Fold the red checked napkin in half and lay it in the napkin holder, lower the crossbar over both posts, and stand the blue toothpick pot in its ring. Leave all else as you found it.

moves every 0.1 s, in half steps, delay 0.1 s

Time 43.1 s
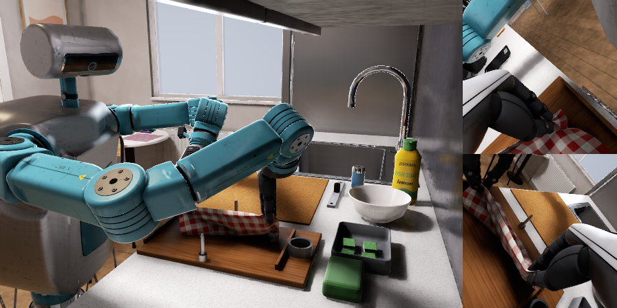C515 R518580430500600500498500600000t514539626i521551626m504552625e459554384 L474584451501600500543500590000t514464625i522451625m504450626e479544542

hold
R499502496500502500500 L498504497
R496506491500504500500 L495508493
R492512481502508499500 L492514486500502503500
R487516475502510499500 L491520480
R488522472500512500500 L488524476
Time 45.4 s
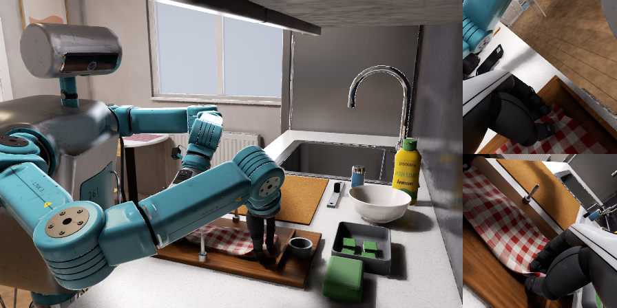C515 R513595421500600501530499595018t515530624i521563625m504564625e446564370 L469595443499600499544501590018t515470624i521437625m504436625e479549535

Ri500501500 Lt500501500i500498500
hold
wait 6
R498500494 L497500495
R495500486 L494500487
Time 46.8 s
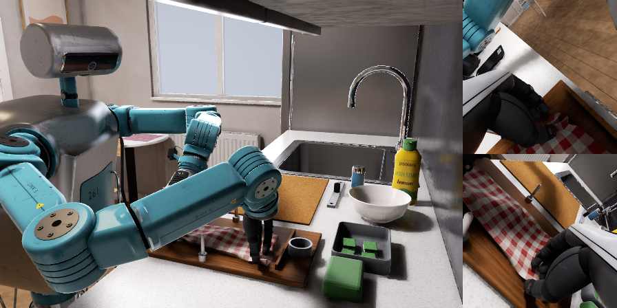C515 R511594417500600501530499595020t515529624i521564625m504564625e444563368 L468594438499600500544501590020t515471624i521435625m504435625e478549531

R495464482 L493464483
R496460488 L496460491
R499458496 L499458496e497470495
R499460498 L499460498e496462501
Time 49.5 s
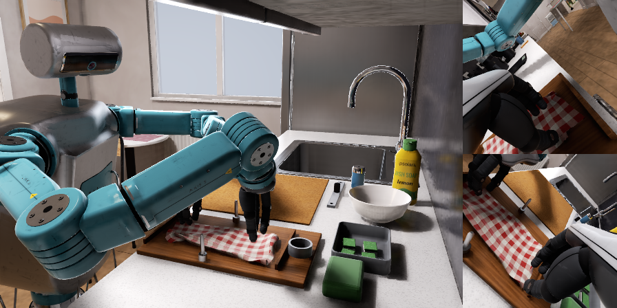C515 R510580413501600500530500595020t515529624i521564625m504564625e444557367 L475592456492597477535525590036t515478624i521427625m504427625e478556558

L501510502500502503500
L501510502
L500508500
L500506500
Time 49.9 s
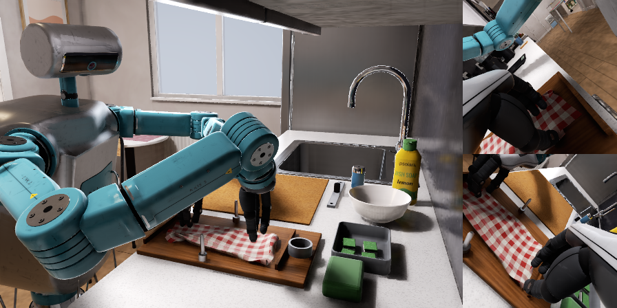C515 R510580413501600500530500595020t515529624i521564625m504564625e444557367 L475594456490597477536525590036t515478624i521427625m504427625e478558558

L501504502
hold
L500502500
hold
Lt500502500
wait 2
L500502500
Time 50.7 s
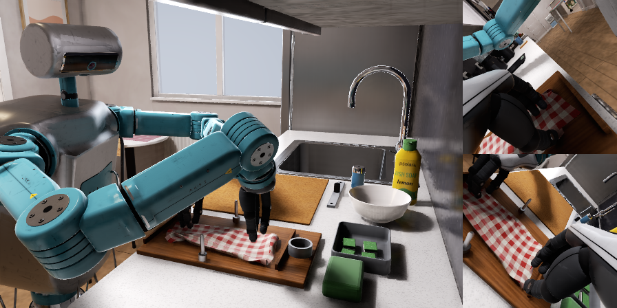C515 R510580413501600500530500595020t515529624i521564625m504564625e444557367 L475594456491597477536525590035t515478624i521427625m504427625e478558558

Lt500502501
hold
L500504500
L498504501
L497502502t500503500
L494502502
L492502503
L489502505t502503501
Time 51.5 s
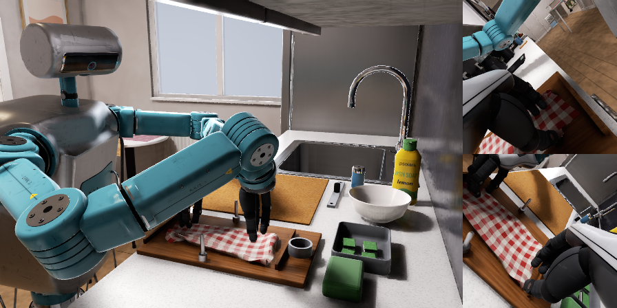C515 R510580413501600500530500595020t515529624i521564625m504564625e444557367 L475594456491597477536525590036t514479624i521427625m504427625e478558558

L487502506
L486502505
L486504505t502502500
L486504505
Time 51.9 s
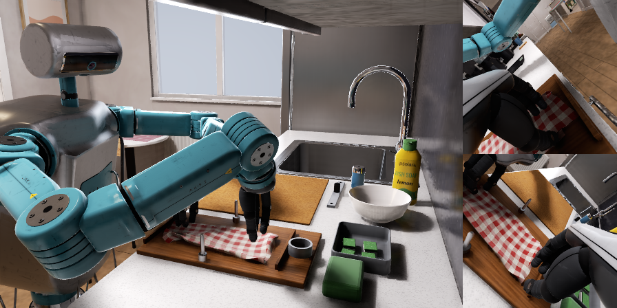C515 R510580413501600500530500595020t515529624i521564625m504564625e444557367 L472594457491597477536525590037t514479625i521427625m504427625e477558559

L487502506t503501500
L489502505
L492502503
L494502502
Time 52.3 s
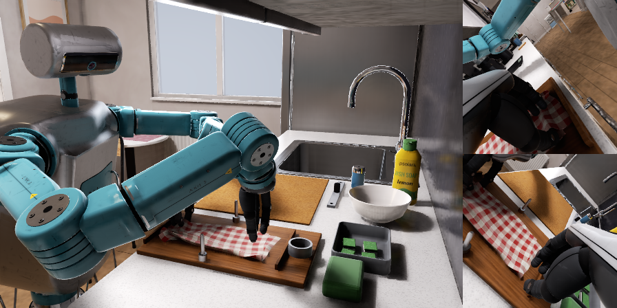C515 R510580413501600500530499595020t515529624i521564625m504564625e444557367 L470594458491597477536525590037t515479625i521427625m504427625e477557561

hold
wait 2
Lt501500500
R500502507498502501500
R501504519497502502500
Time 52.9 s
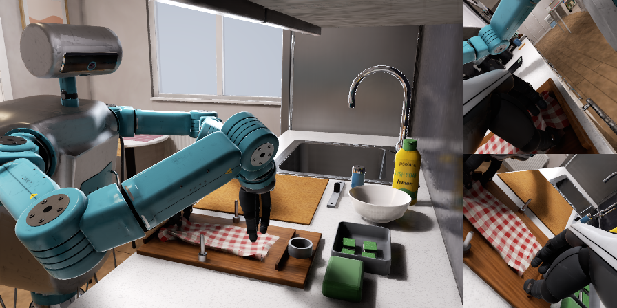C515 R510580413501600500531500595020t515529624i521564625m504564625e444557367 L469594458491597477536525590037t515479624i521427625m504427625e477557561

R502508540492502503500
R502512562488504504500
R504516578485506506500e537488535
R504516585483506507500
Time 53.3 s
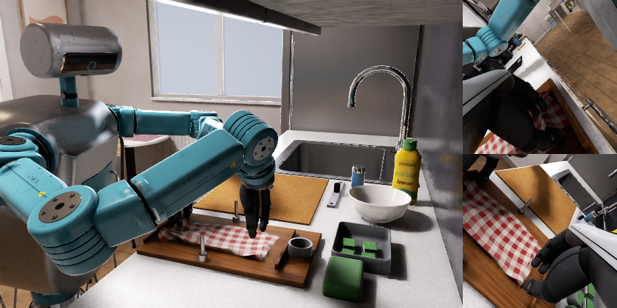C515 R510582423498600494533507594020t515529624i521564625m504564625e449557372 L469594459491597477536525590037t515479624i521427625m504427625e477557561

R504520583483506507500 Lt501500500
R503526574486504505500
R503532557491502501500
R505536538496502501500
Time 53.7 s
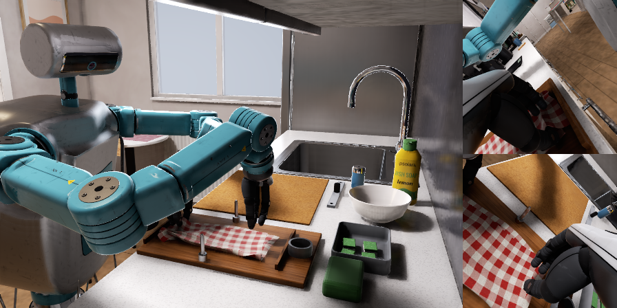C515 R511587439493598483536519592020t515529624i521564625m504564625e457556381 L469594459491597477536525590036t516479624i521427625m504427625e477557561

R503534522
R502528510
R501518504
R501512502
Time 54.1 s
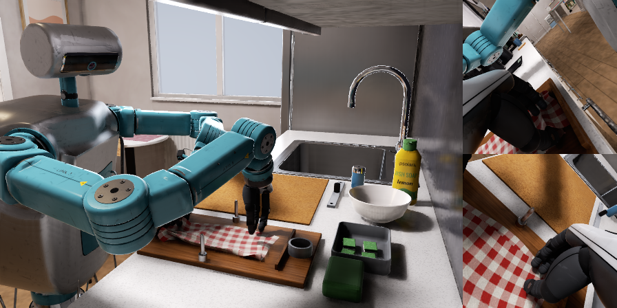C515 R512593443492598481536520591020t515529624i521564625m504564625e458559383 L469594459491597477536525590036t516479624i521427625m504427625e477557561

Lt500501500
Lt500500501
Lt500500501
Lt499500500
hold
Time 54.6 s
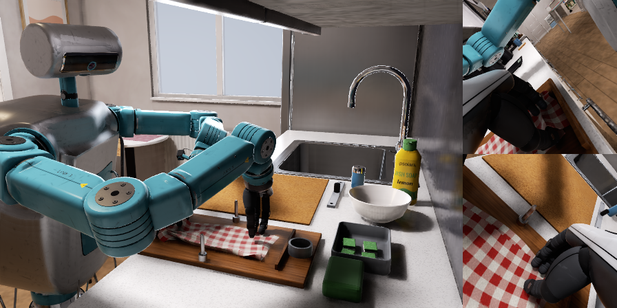C515 R512594443492598482536520591020t515529624i521564625m504564625e458559383 L469594459491597477536525590036t515478625i521427625m504427625e477557561

Lt500500499
hold
R500502500
hold
R499502498
R502502499
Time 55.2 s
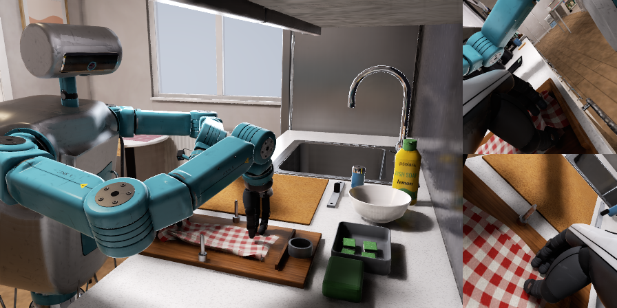C515 R512595443492598482536520591020t515529624i521564625m504564625e458559383 L469594459491597477536525590036t515478624i521427625m504427625e477557561

R503502498
R508502497 Lt500501501
R511502495
R514502495
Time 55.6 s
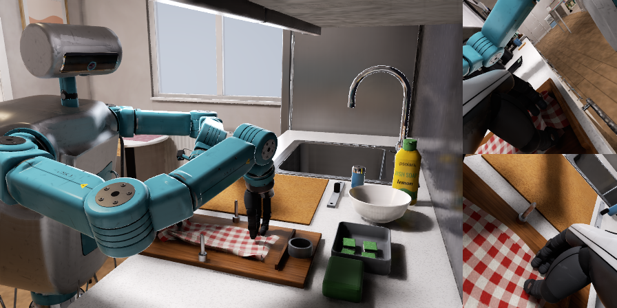C515 R513595442492598482536520591020t515529624i521564625m504564625e458559383 L469594459491597477536525590036t515479624i521427625m504427625e477558561

R514502495
R514502495
R514502495
R514502495 Lt499501500
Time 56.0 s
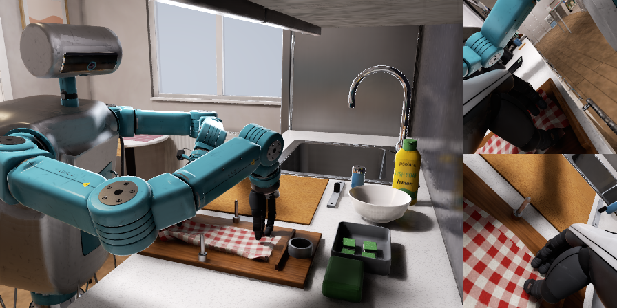C515 R516595441492598482536520591020t515529624i521564625m504564625e459559385 L469594459491597477536525590036t515478625i521427625m504427625e477557561

R513502494
R511502495i501501500
R508502497
Ri500502500
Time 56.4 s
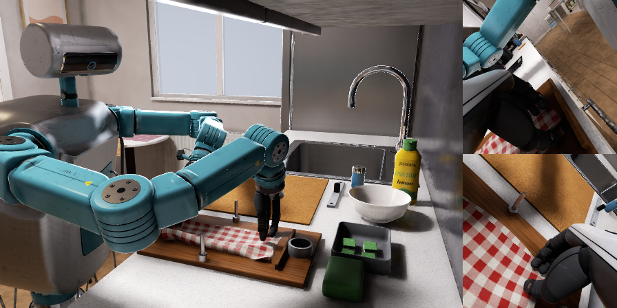C515 R518595440492598482536520591020t515529624i521563625m504564625e459559386 L469594459491597477536525590036t515478625i521427625m504427625e477557561

Ri500502501
hold
Ri500502501 Lt500502499
hold
R502498499 L503498500t500504500i500498500m500498500
R500492500 L501492502t500504500
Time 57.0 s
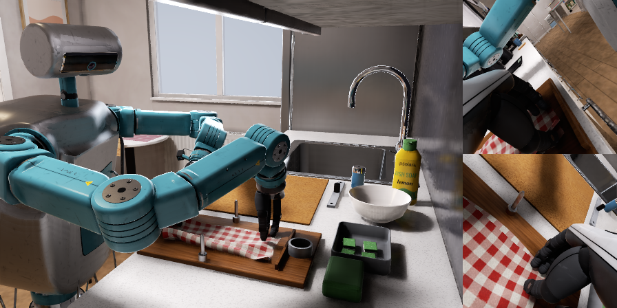C515 R518595440492598482536520591020t515529624i521564625m504564625e460559386 L469594459490597477536525590038t515480624i521427625m504427625e477557561

R500482500 L502482503t500502500
R500470500 L502470506
R498462497i500499499 L509462516500496500500t500499500
R494460492 L517458532503490500500
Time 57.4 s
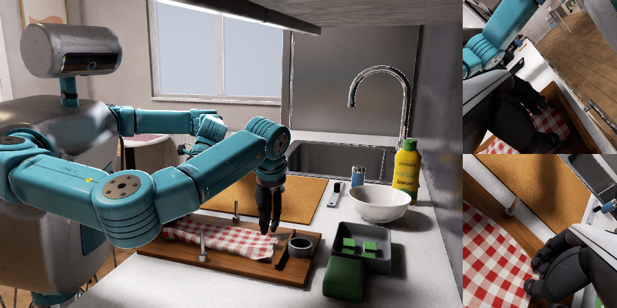C515 R518589440492598482536520591021t515529624i521565626m504564625e460556386 L470589460491597477535525590041t515482624i521426625m504425625e477555563

R490460482502500499500 L530460553504480502500
R483464473504502499500 L541466572504470502500e475468572
R480468465506504498500 L550472589505464504500e464466584
R477472460 L559474601507460503500
